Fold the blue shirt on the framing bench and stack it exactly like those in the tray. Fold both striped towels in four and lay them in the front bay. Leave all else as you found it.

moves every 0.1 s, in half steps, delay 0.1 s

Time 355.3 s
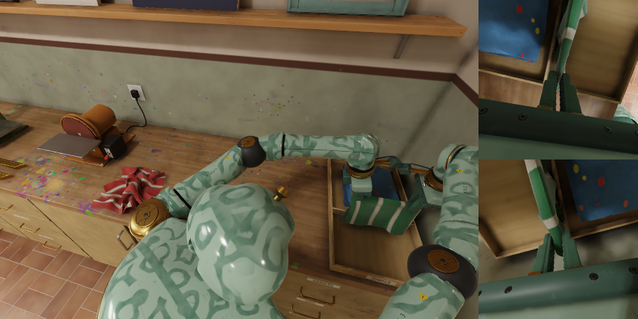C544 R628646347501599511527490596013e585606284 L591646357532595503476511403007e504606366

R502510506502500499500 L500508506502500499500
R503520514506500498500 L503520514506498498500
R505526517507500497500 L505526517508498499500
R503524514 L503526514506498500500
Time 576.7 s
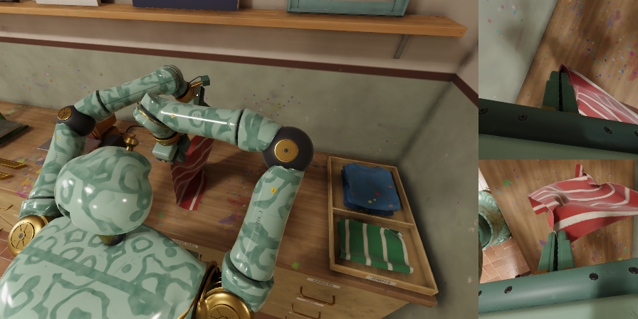C544 R452613369502593536529465589003e517567322 L469613429553578533497541409002e377588381

R455428506503500497500 L458428513504498498500
R455428506503500497500e438482495 L458428513504498498500e487474484
R455426506504502498500e438490502 L457428511503496497500e486472482
R457428505504502498500e433492500 L457428511503496497500
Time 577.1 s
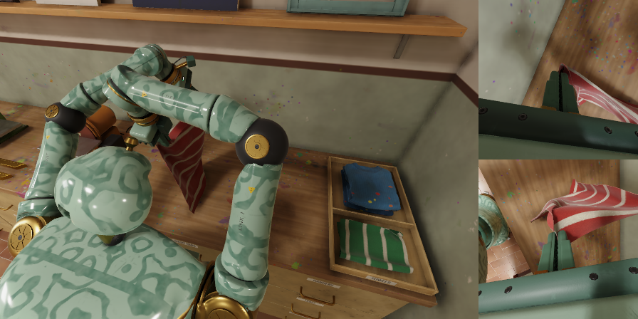C544 R444600370504593537528463589003e505562320 L461600430554577533497541409002e373584378

R457428505503500497500e427492496 L457428511503498497500
R457428505503500497500e421492492 L457428511503498497500
R458432504503500497500 L460432512
R472456501 L475456508
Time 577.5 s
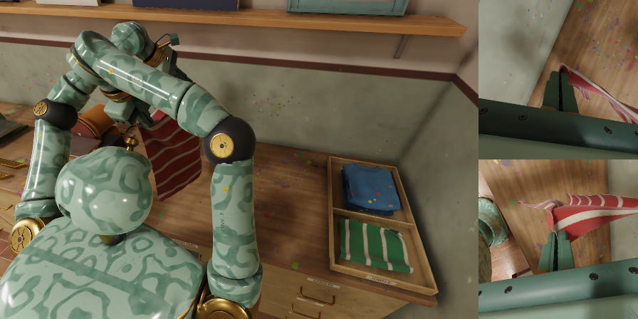C544 R434584372506592540527460588003e490560319 L451583432556576534499542409002e372579374

hold
hold
hold
L499500503
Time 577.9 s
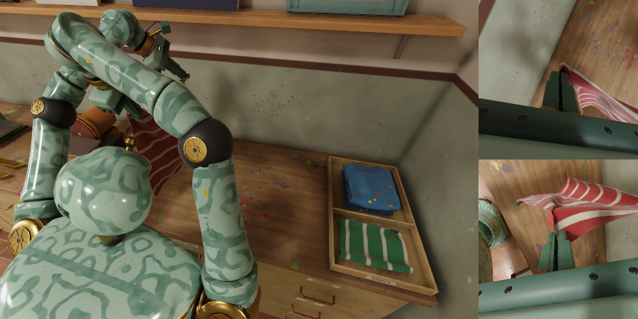C544 R430578372507591541527459587003e483559317 L448578433556576535499542409002e374577373

hold
R501498497
L502500504502498499500
hold
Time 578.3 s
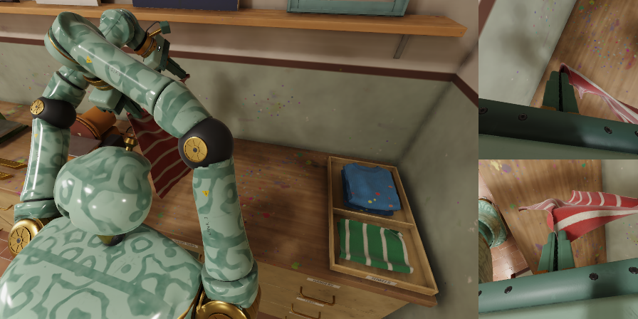C544 R430578372507591541527459587003e483559317 L448578433556575535499542409002e373577373

L500500504
hold
hold
hold
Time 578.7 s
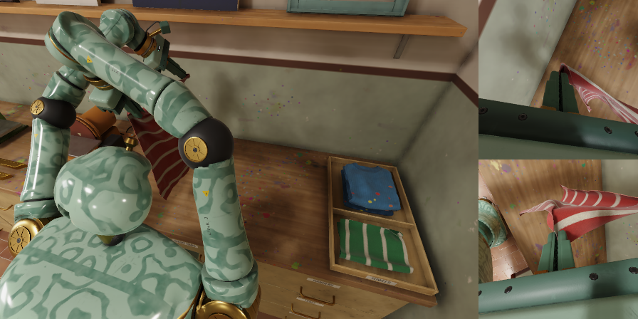C544 R430578372507591541527459587003e483559317 L448578433556575535499542409002e373577373

hold
hold
hold
hold
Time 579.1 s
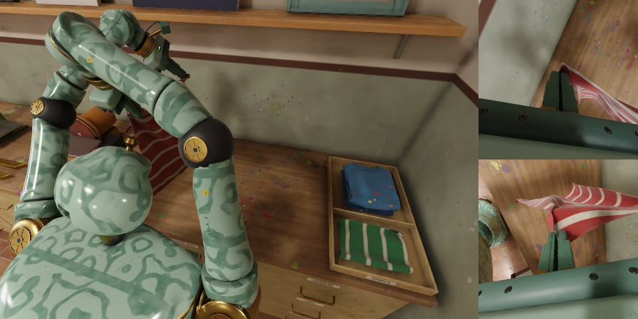C544 R430578372507591541527459587003e483559317 L448578433556575535499542409002e373577373

hold
hold
hold
hold
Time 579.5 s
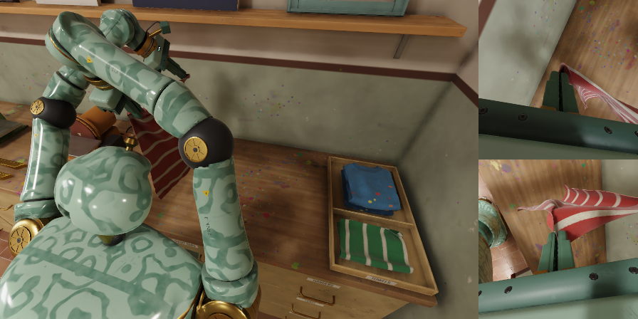C544 R430578372507591541527459587003e483559317 L448578433556575535499542409002e373577373

hold
hold
hold
hold
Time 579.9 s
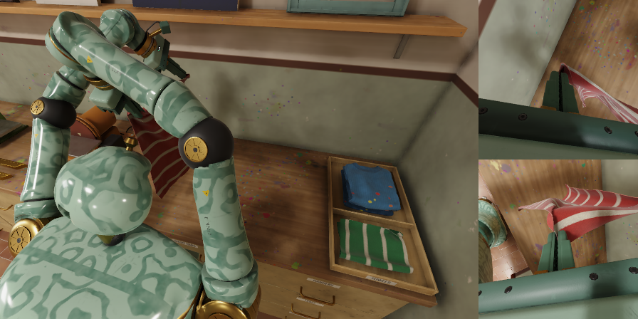C544 R430578372507591541527459587003e483559317 L448578433556575535499542409002e373577373

hold
hold
hold
hold
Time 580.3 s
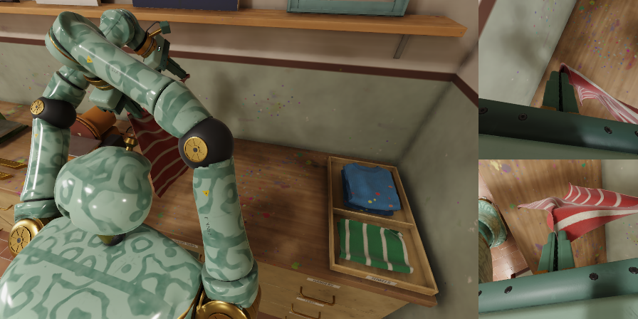C544 R430578372507591541527459587003e483559317 L448578433556575535499542409002e373577373

hold
hold
hold
hold
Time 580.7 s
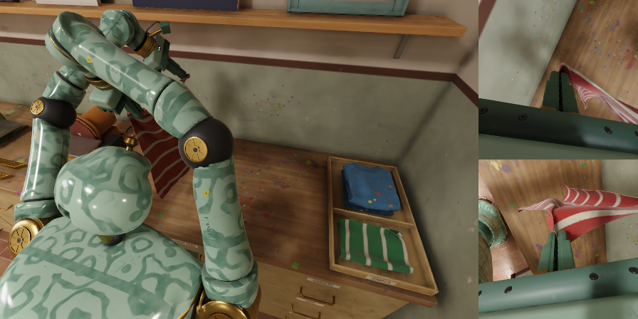C544 R430578372507591541527459587003e483559317 L448578433556575535499542409002e373577373

hold
hold
hold
hold
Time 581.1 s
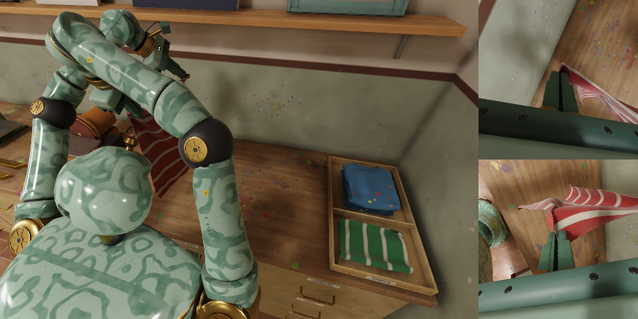C544 R430578372507591541527459587003e483559317 L448578433556575535499542409002e373577373

hold
hold
hold
hold
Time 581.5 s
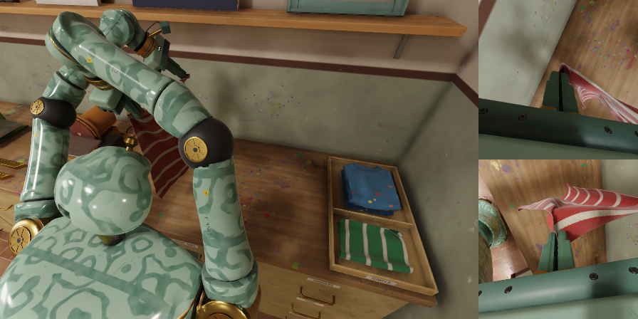C544 R430578372507591541527459587003e483559317 L448578433556575535499542409002e373577373

hold
hold
hold
hold
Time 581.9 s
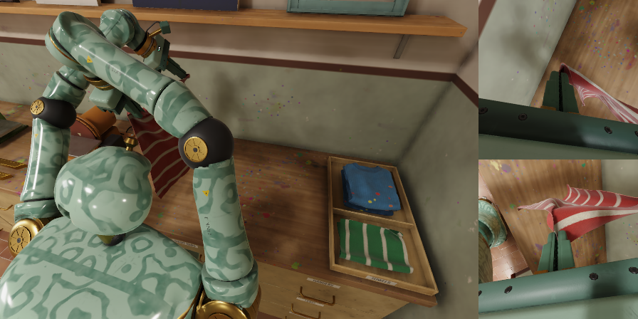C544 R430578372507591541527459587003e483559317 L448578433556575535499542409002e373577373

hold
hold
hold
hold
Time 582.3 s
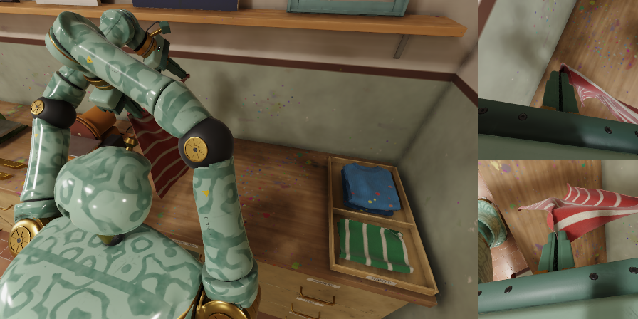C544 R430578372507591541527459587003e483559317 L448578433556575535499542409002e373577373

hold
hold
hold
hold
